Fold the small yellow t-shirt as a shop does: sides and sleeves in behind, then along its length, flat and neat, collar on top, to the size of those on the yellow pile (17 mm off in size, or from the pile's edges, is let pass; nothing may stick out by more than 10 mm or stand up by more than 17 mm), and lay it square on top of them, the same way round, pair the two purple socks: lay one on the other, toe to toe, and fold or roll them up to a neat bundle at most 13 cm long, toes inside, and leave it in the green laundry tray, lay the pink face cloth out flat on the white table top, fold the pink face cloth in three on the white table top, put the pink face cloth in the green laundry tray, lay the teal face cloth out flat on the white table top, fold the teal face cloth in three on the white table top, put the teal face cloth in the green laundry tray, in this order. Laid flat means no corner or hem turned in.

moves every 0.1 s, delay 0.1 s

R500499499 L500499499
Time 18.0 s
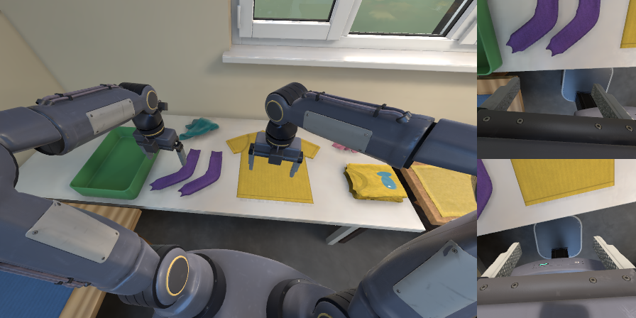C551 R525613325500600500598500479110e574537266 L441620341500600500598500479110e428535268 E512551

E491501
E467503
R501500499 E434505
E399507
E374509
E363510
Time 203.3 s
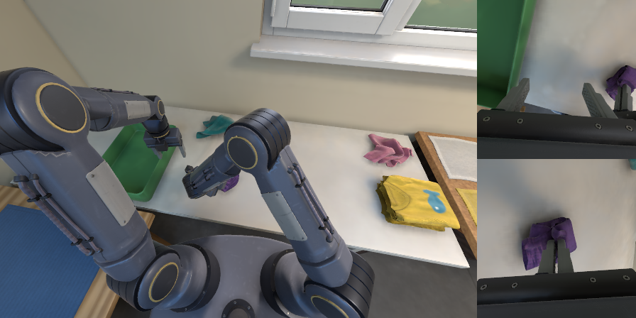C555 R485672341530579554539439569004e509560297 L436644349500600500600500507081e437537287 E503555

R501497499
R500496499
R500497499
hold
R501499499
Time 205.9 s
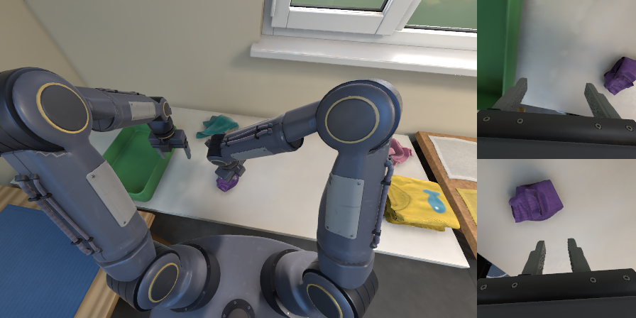C555 R502650334518595524562470573034e545543295 L441645349501600500600499497088e438537288 E503555

R538490499494510505500 L522504496501506500505
R539491499494510505500 L524504495500506500500
R538492499495510506503 L525504496500506500500
R537493499495510505500 L524505496500506500500
R536494499494510505500 L523505496500506500504
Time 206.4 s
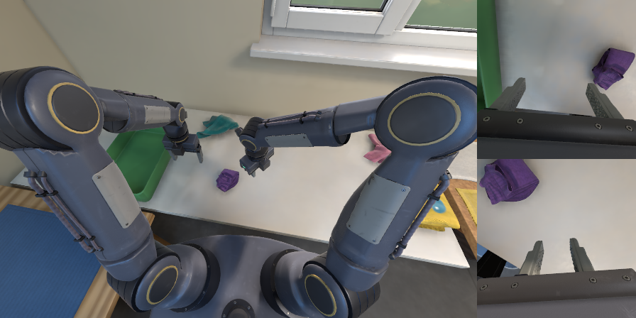C555 R521646334511599511576484563040e563540289 L453647347501600500599499487093e442537289 E503555

R535495499496510504500 L522506496500507500500
R534496500498511503500 L523506496500508500500
R534496501499512502500 L524507495500509500500
R533496501499512502500 L524508495500508500504
R534496502499512502500 L525509496500508500500
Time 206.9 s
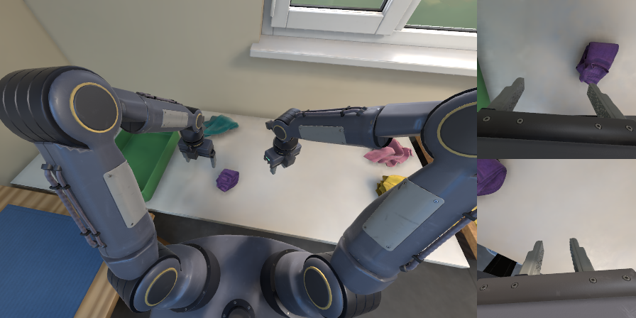C555 R539643335505600503588494547040e574539282 L465651345500600500596500473097e447538292 E503555

R534497502499512502500 L526509496501508500500
R535497503499512502500 L528510495501509500500
R533498503499511502500 L528511494500508500503
R530498503500510501500 L526511495500508499500
R527499503500509501500 L523509496500507499500
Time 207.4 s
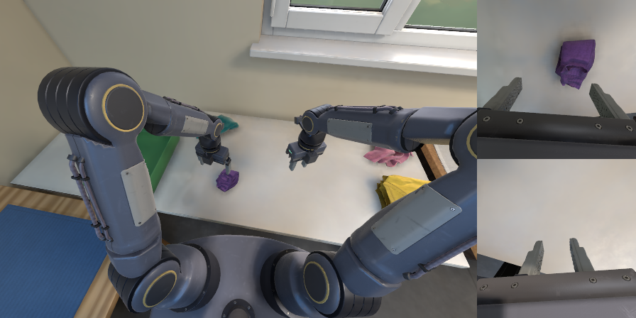C555 R556642336501600501596498528040e579538276 L478656343500600500591500459104e454540296 E503555

R520498502500507501500 L517507497500505500500
R514499501499505501500 L512505497500503500500
R507499500 L506502498
hold
hold
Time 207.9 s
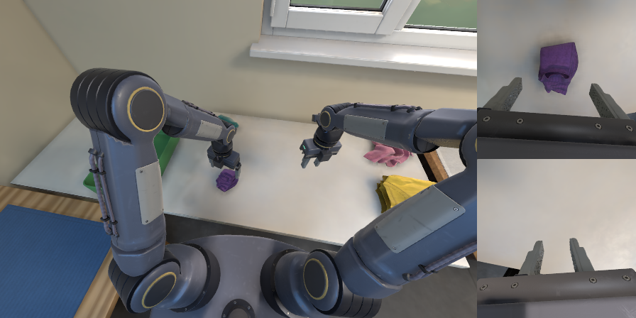C555 R566642338499600500599501517040e582539275 L487660342500600500588500452104e459542298 E503555

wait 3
R498500499 L498500499
hold
hold
R499499499
hold
hold
L500501499
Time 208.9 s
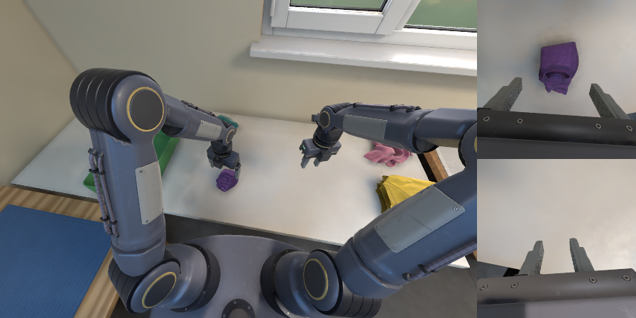C555 R566642338500600500599500517040e582539275 L487660342500600500588500452104e459542298 E503555

L501504499
L501508499
L501511500500500500497
L502513499
L502514499
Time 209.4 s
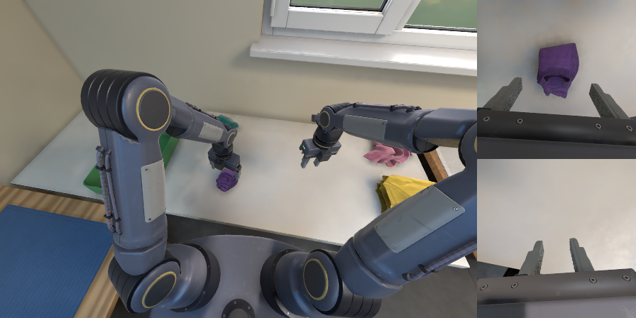C555 R566642338500600500599500517040e582539275 L487664342500600500588500452104e460544300 E503555

L502514499
L501515499
L500515500
L499516499
L500515499
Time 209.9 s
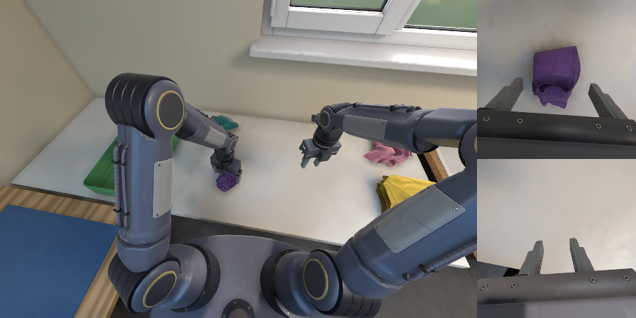C555 R566642338500600500599500517040e582539275 L488672342500600500588500452101e464548305 E503555

L500516499
L500514499
L499512499
L499508499
L499506499
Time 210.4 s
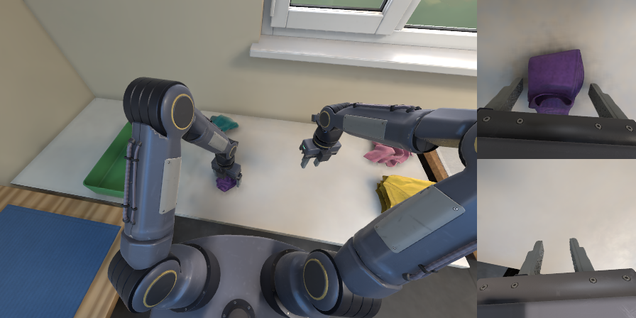C555 R566642338500600500599500517040e582539275 L488680342500600500588500452101e466552309 E503555

L500503500
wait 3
L499499499500500500497
hold
hold
L500499499500500500496
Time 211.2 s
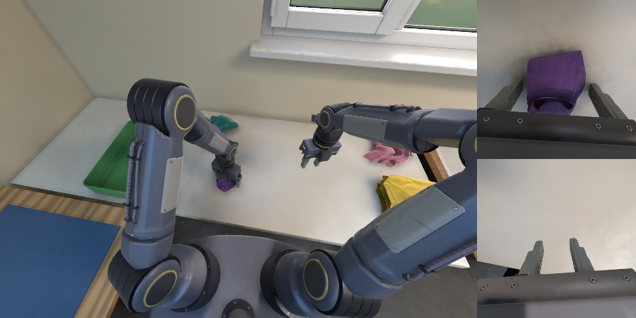C555 R566642338500600500599500517040e582539275 L488681342500600500588500452101e467554310 E503555

hold
L500499499501500500497
hold
L499500499500500500497
hold
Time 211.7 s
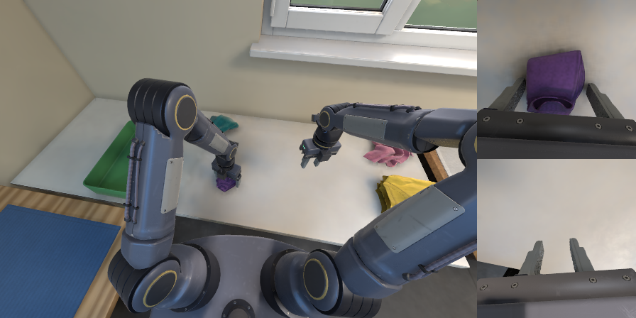C555 R566642338500600500599500517040e582539275 L488681342500600500588500452094e467553310 E503555

L499500499500500500497
hold
L499499499500500500497
hold
L500499500500500500497
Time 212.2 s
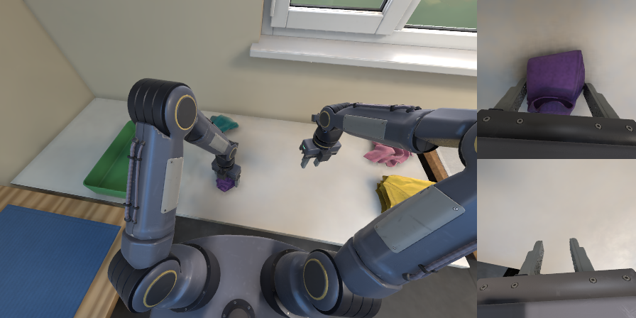C555 R566642338500600500599500517040e582539275 L488681342500600500588500452085e467553310 E503555

hold
L500500499500500500497
hold
L499500499500500499497
L499499499
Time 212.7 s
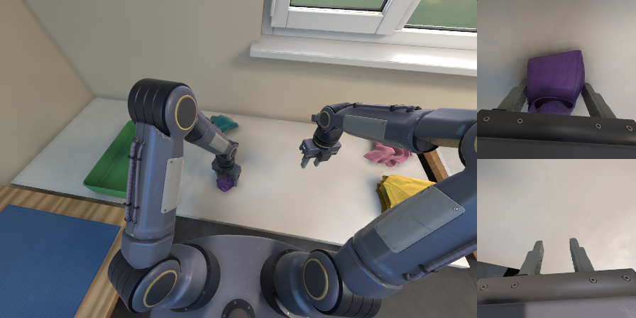C555 R566642338500600500599500517040e582539275 L488681342500600500588500452079e467554310 E503555

L499499499500500500497
L500499499
L500499499500500500497
hold
L499500499500500500497
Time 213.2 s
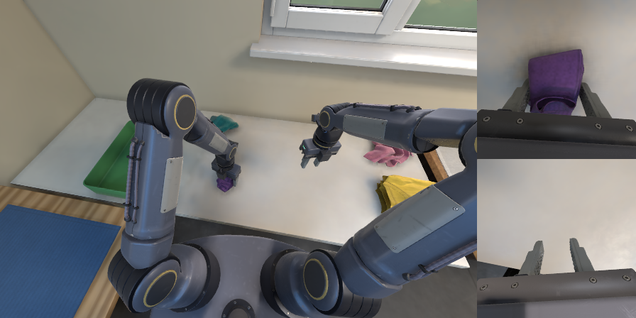C555 R566642338500600500599500517040e582539275 L488681342500600500588500452070e467553310 E503555

hold
L500499500501500500497
L500499500
L500499499500500500497
hold
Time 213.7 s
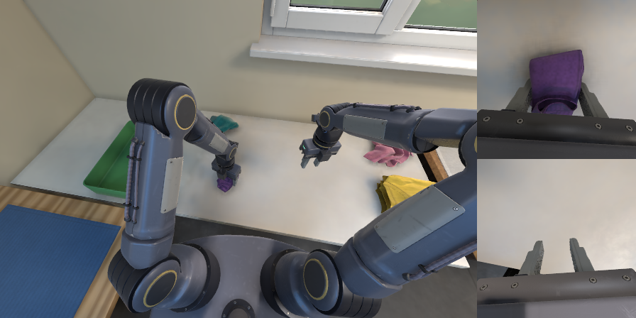C555 R566642338500600500599500517040e582539275 L488681342500600500588500452064e467553310 E503555

L499500499500500500497
hold
L499499499500500500497
hold
L500499499500500500497
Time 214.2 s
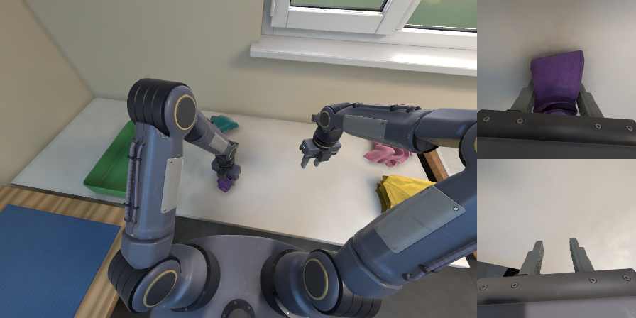C555 R566642338500600500599500517040e582539275 L488681342500600500588500452056e467553310 E503555

hold
L500500499500500500497
hold
L499500499500500500497
hold
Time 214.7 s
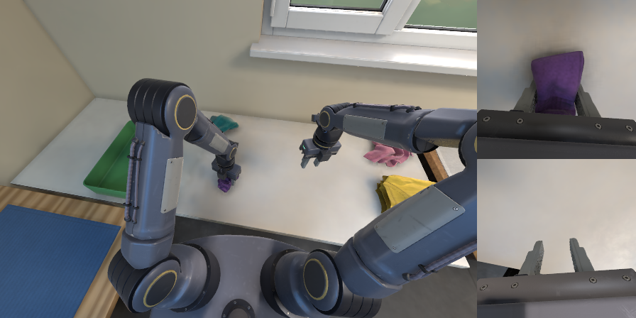C555 R566642338500600500599500517040e582539275 L488681342500600500588500452050e467554310 E503555

L499499499500500500497
hold
L499500500500500500497
hold
L500500499500500500497
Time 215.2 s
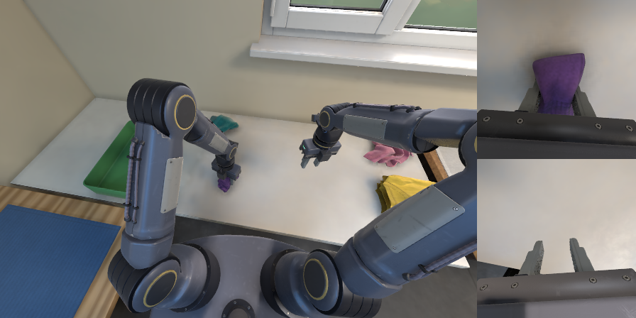C555 R566642338500600500599500517040e582539275 L488681342500600500588500452042e467554310 E503555

L500499499
L500499499501500500497
hold
L499500499500500500497
hold
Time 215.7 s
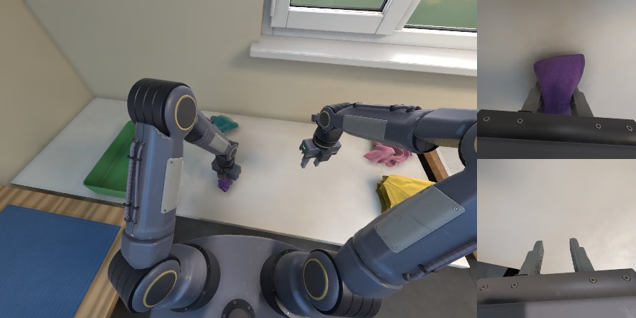C555 R566642338500600500599500517040e582539275 L488681342500600500588500452036e467553310 E503555

L499500499500500500497
hold
L500499499500500500497
hold
hold
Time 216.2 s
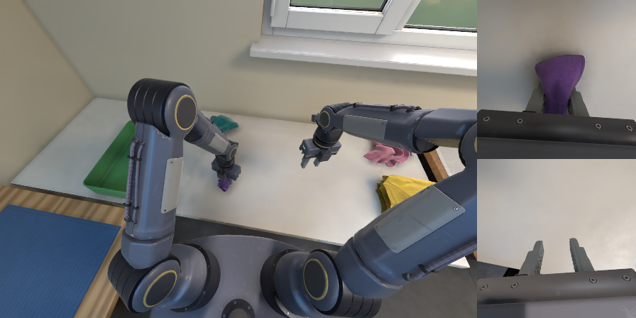C555 R566642338500600500599500517040e582539275 L488681342500600500588500452029e467553310 E503555

L499500499500500500497
hold
hold
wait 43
L499494500
L499487500500498500500
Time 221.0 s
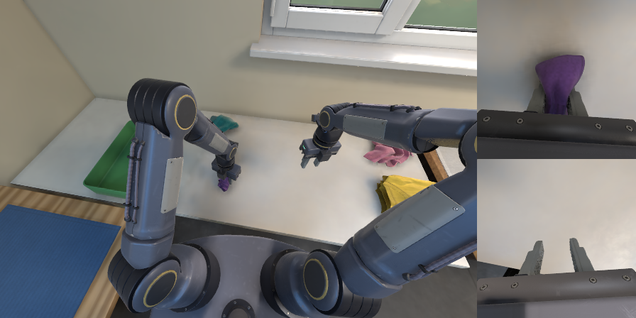C555 R566642338500600500599500517040e582539275 L488681342500600500588500452027e467553310 E503555

L498478500500496499500
L496473500500495500497
L494471502500494500496
L493472503500492500509
L490475505500489500497
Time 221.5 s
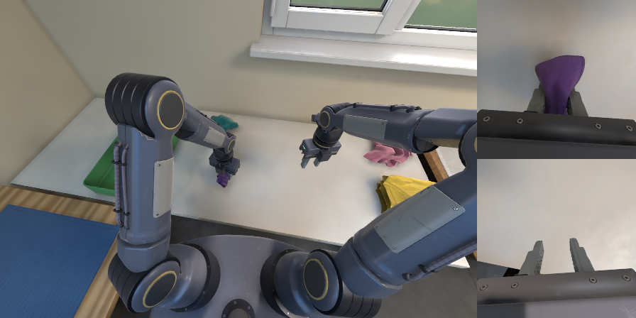C555 R566642338500600500599500517040e582539275 L487670343500600500591500458025e463547304 E503555

L488479506500486500500
L484481508500484500500
L482483509500485500500
L479484511500485500500
L477485512500484500500
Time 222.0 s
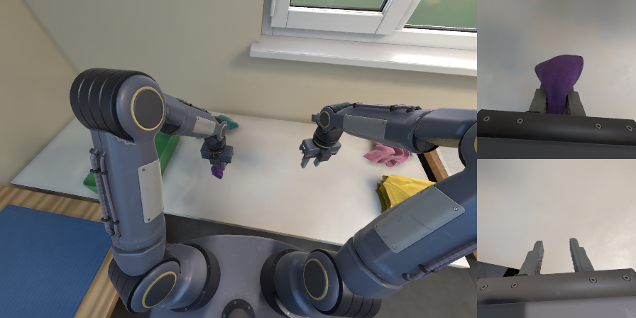C555 R566642338500600500599500517040e582539275 L480659347500600500598500481023e458542298 E503555

L475487513500484500500
L474488514500484500500
L473489515500485500500
L473490515500485500500
L473492515500485501500
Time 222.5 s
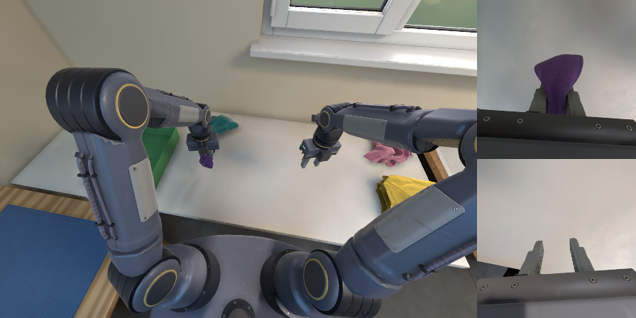C555 R566642338500600500599500517040e582539275 L467653354501600500600499510023e453541297 E503555

L473494515500484500500
L473496515501484500497e498504507
L474498515501484499496
L475498516502485499509
L473498517502485499500
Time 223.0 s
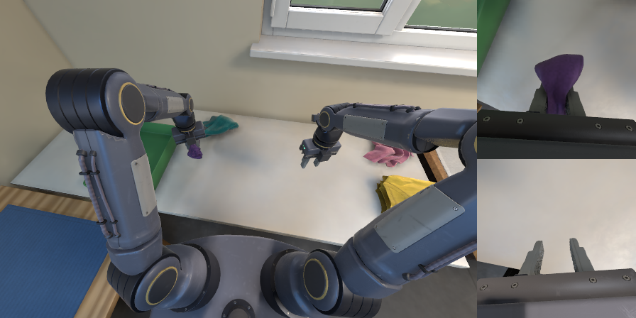C555 R566642338500600500599500517040e582539275 L454650362501600500593499537020e450543300 E503555

L475498516502486498500
L484499509501491499500
L493499503501496500497
hold
L501499499500500500496
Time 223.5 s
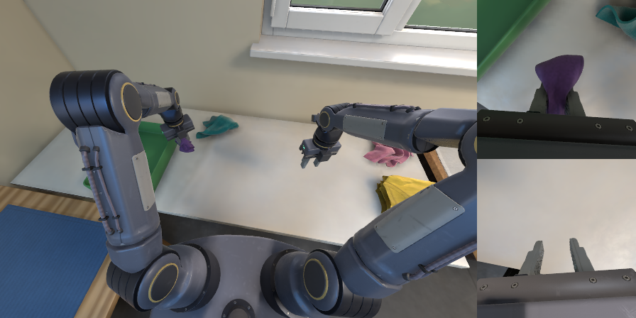C555 R566642337500600500599500517040e582539275 L444650369503600503584496554022e447545303 E503555

L500499499500501500509
hold
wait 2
L500499499500500500497
hold
L497499501500498500509
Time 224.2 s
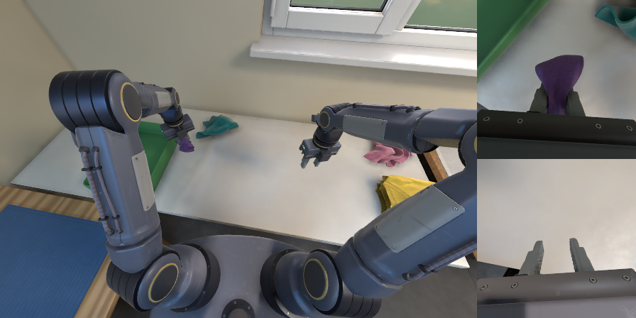C555 R566642337500600500599500517040e582539275 L444650369503600503584496553022e447545303 E503555

L493499504501496500500
L487499508501494499500
L482499512501492499500
L486499509501493499500
L495499502500497499497
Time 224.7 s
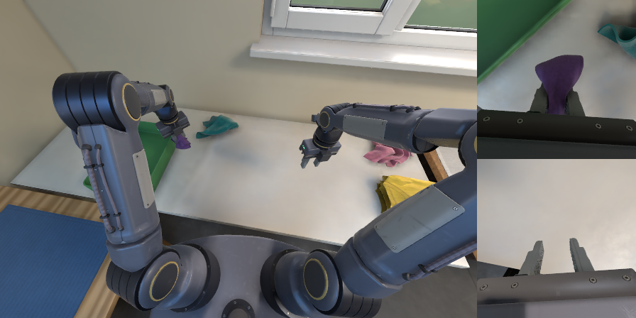C555 R566642337500600500599500517040e582539275 L438649373503600504579495561021e446547305 E503555

L500499499
hold
L500499499500500500509
hold
hold
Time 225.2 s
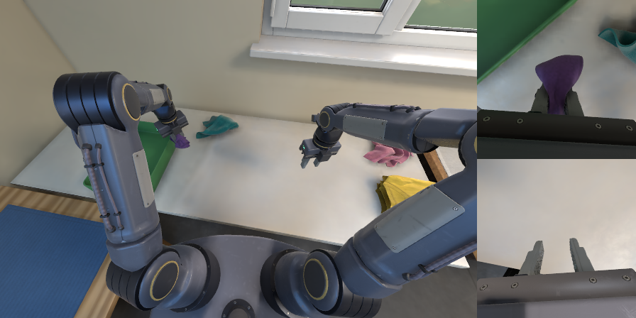C555 R566642337500600500599500517040e582539275 L438649373504600504578494562019e445548305 E503555

hold
hold
L500500499500500500497
L500500499500500500496
L500499499500500500508
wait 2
L500499499500500500497
hold
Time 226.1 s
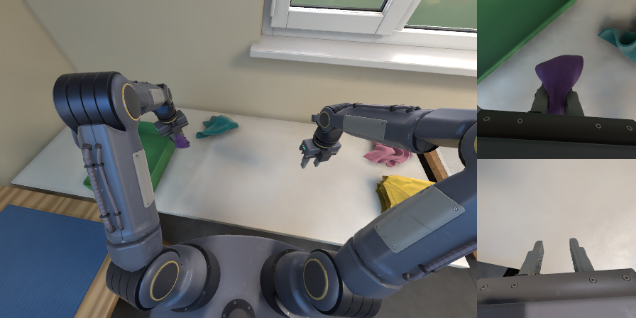C555 R566642337500600500599500517040e582539275 L438649373504600504578495562020e445548305 E503555

hold
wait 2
L499500499
L496500502501498500500
L492499505501496499500
L486499509501493499500
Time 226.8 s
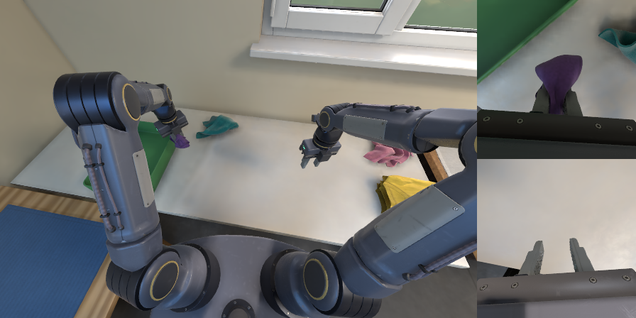C555 R566642337500600500599500517040e582539275 L437649373504600504578494563017e445548306 E503555

L482499511501490499500
L479499514501488499500
L477498516502487499500
L475499517502486499500
L476499515502487498500
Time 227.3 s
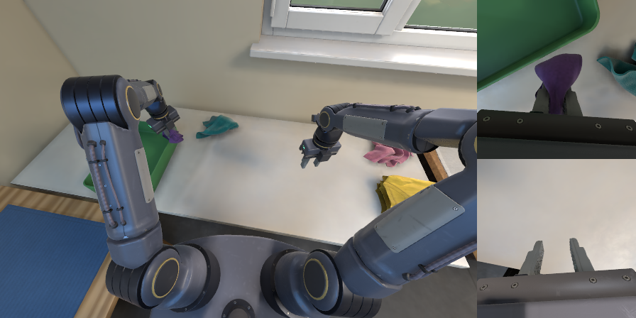C555 R566642337500600500599500517040e582539275 L428649380505600507565492576017e442552310 E503555

L477499515502486498500
L477499515502486499500
L477501516502487499500
L476503516502487499500
L475507516502488499500
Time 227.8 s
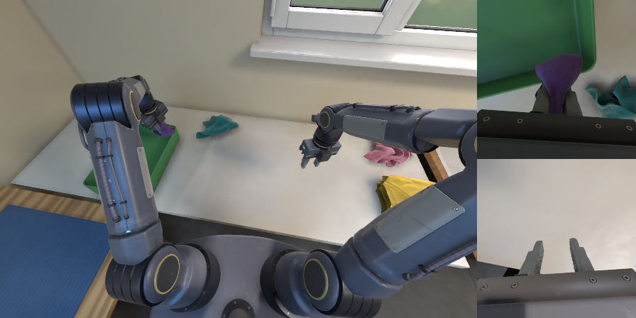C555 R566642337500600500599500517040e582539275 L416649389505599511544488589017e438558315 E503555

L475512516502488500500
L477517515502488500500
L481520512502488500500
L489521507501491500500
L495521503501494500500
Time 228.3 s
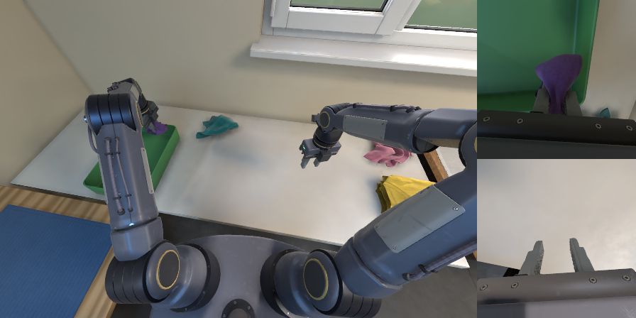C555 R566642337500600500599500517040e582539275 L404657397503599515524485596016e433569322 E503555

L499524500
L500526499
L501527498
L500524499
L500518499
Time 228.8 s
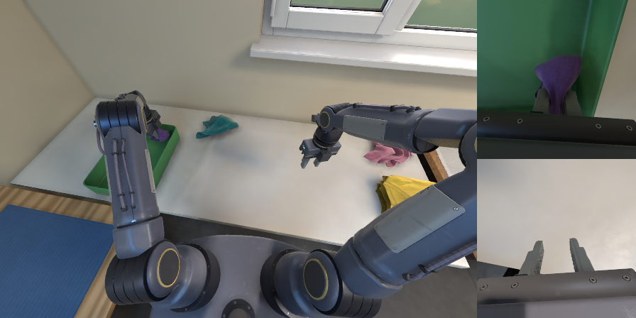C555 R566642337500600500599500517040e582539275 L403670398503599515519484597016e432576326 E503555

L500513499
L500506499
hold
L501499499
hold
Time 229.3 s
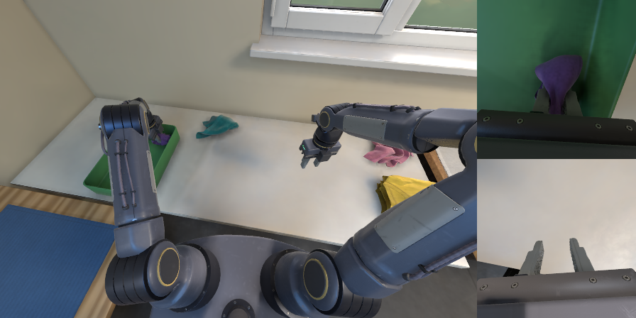C555 R566642337500600500599500517040e582539275 L402676398503599516519484597016e431580327 E503555

hold
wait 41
L500500499
L500502499
L500504499
L500505499
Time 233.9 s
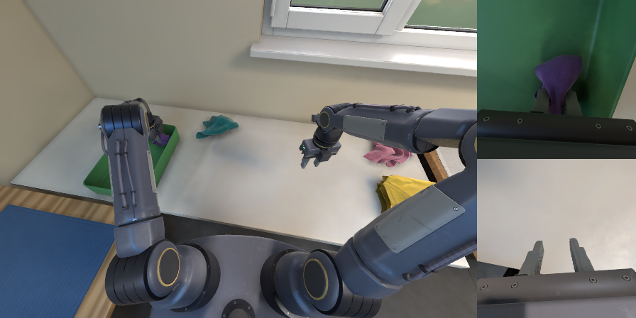C555 R566642337500600500599500517040e582539275 L403677398503599515519484597016e431580327 E503555

L500505499
L500504500
L501504500
L501505499
L500499499
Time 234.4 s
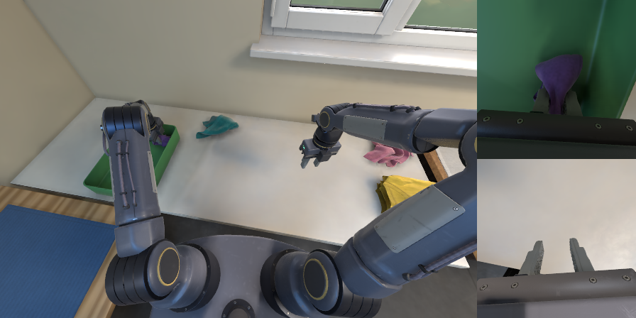C555 R566642337500600500599500517040e582539275 L402679398503599516519484597017e431582328 E503555

hold
L500499499
hold
hold
hold
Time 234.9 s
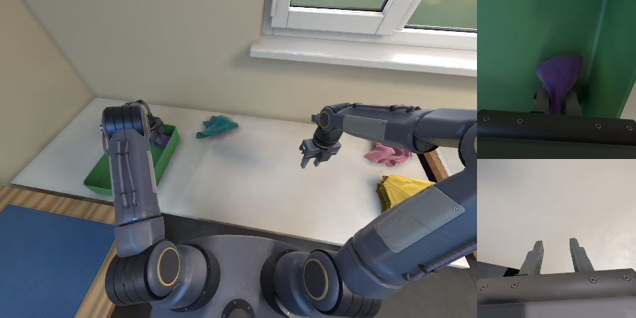C555 R566642337500600500599500517040e582539275 L402679398503599515519484597016e431581328 E503555

L501499499500500500524
L501498499500500500540
L501497499500500500540
L500496499500500500540
L500496499500500500540
L500496499500500500530
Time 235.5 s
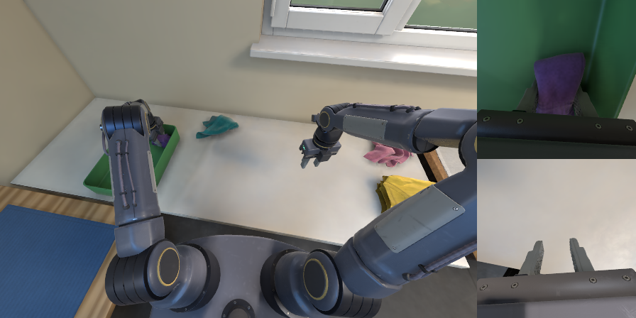C555 R566642337500600500599500517040e582539275 L403678398503599515519485597053e431581327 E503555

L500497499
hold
L500498499
L500498499
L500497499
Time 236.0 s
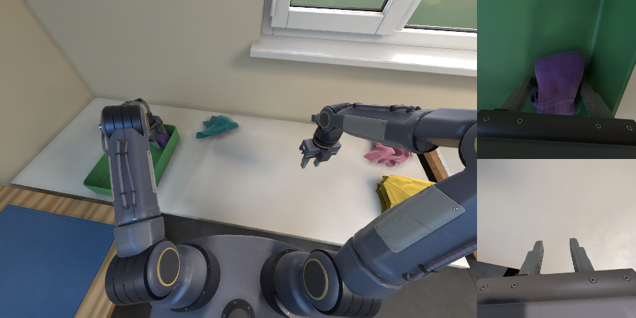C555 R566642337500600500599500517040e582539275 L403677398503599515519485597076e431580327 E503555

hold
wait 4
L501499499
hold
L501499499
hold
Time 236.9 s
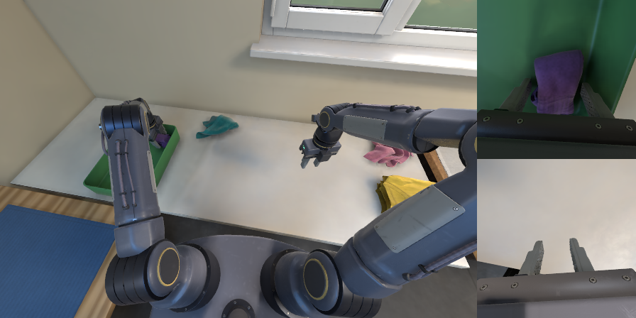C555 R566642337500600500599500517040e582539275 L403677398503599515519485597076e431580327 E503555

hold
L501495498
L500491498
L500486498
L500482498
L500477497
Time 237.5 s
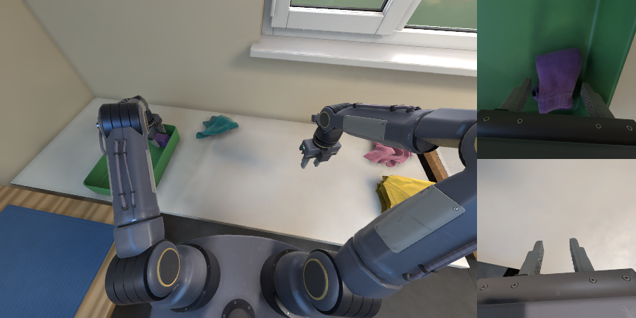C555 R566642337500600500599500517040e582539275 L403673397503599515519485597076e431578326 E503555

L499475496500500500497
L499474495499502500497
L499473495498503500500
L499474494498503500500
L499475493498503500500
